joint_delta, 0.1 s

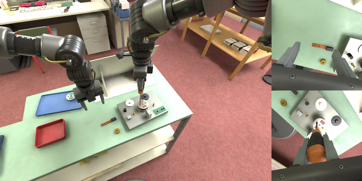R joints 121 -7 -128 88 -49 32 -80, 528 -5 231, 0 -1 -100, 100 -7 0, 29. L joints 102 29 -114 112 -69 3 20, 482 213 132, 0 0 -100, 49 -87 0, 72. Torso joints 716. Base. Camera 127 3 649, 66 2 -75, 3 -100 0

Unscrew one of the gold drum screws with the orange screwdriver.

R498505501507506493207471 L500500500499500501499500 B500500500
